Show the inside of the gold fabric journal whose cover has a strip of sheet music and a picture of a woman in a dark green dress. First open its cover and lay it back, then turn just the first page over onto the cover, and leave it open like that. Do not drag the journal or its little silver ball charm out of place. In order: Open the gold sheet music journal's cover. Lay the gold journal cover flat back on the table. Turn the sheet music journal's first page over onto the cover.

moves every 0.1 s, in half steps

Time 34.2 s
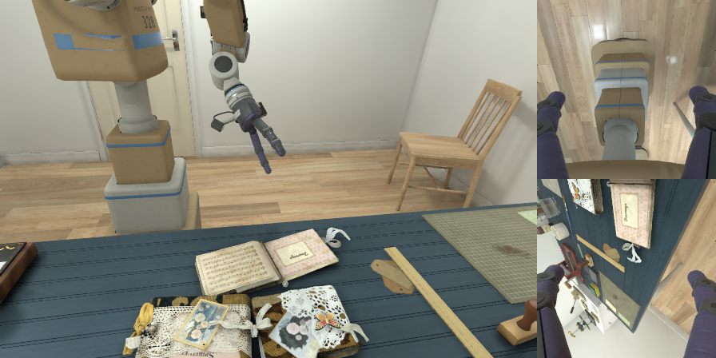C530 R502570394549569447484567573126t500426646i500574646e471479402 L455529496500600500516500401126t500575646i500426647e442453547

hold
hold
hold
R496496503
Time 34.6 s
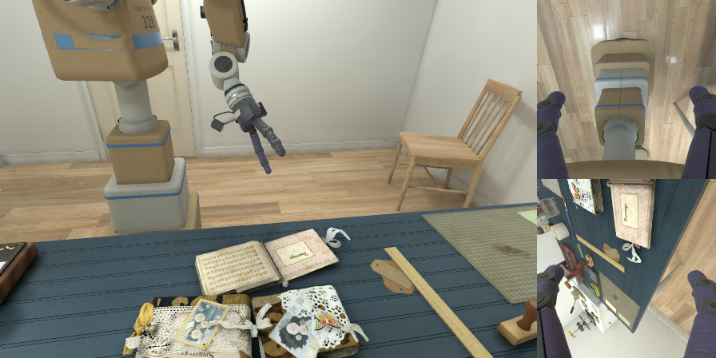C530 R502570394549569447484567573126t500426646i500574646e471479402 L455529496500600500516500401126t500575646i500426647e442453547

done
